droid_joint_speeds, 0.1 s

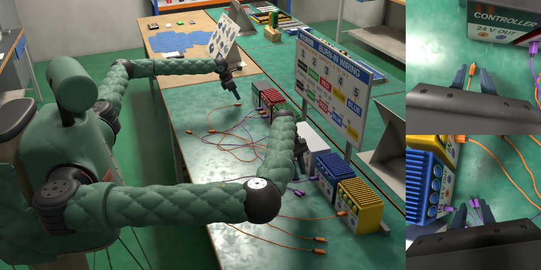R joints 94 10 -96 87 75 -101 130, 821 107 102, 24 -35 -91, -82 -57 0, 31. L joints 100 95 -104 90 88 -60 2, 651 878 59, 42 5 -91, 11 -99 0, 31. Torso joints 553. Camera 517 -1076 1024, -3 85 -52, 100 -1 -7

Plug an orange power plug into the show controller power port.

[0.00, 0.00, 0.00, 0.00, 0.00, 0.00, 0.00, 0.72, -0.15, -0.02, -0.08, -0.06, 0.14, 0.23, -0.25, 0.72, 0.000]
